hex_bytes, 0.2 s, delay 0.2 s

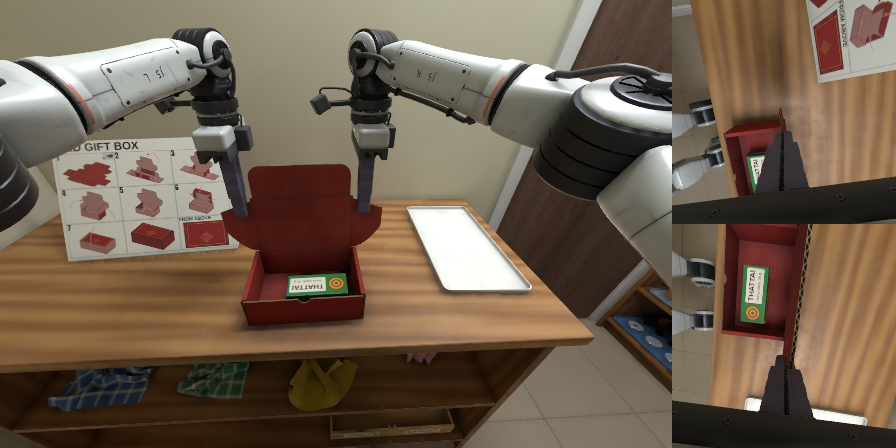R 57 264 447, 0 100 -2, -4 2 100, 2. L -192 264 431, 0 100 -2, -8 2 100, 2. Base. Camera 450, 0 57 82, 100 0 0

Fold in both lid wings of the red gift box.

8077BA7FF7FD803AF7F827FC7BA7FF7F87FF4E9F82800800800
